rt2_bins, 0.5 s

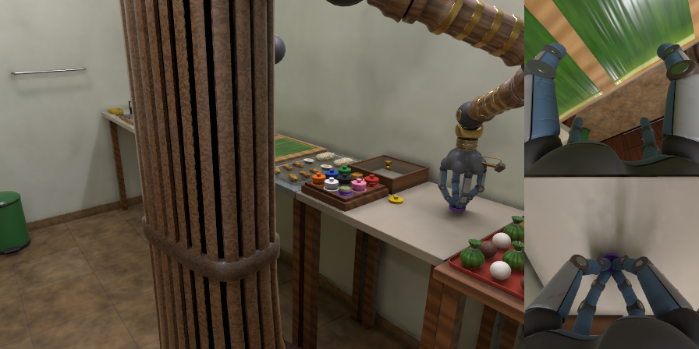R 642 -335 43, 0 0 -100, -57 82 0, 11, tips 0 -16 178, 14 0 178, 0 14 178, -16 0 179. L 617 735 165, 0 0 -100, 0 -100 0, 195, tips 0 110 179, 110 0 179, 0 -110 179, -110 0 179. Base. Camera -667 -752 581, 67 67 -34, 70 -71 -2

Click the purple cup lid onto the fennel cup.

0 86 197 154 128 128 128 255 128 128 128 128 128 128 128 128 128 128 128 128 128 128 128 128 128 128 0 128 128 128 128 128 128 128 128 128 128 128 128 128 128 128
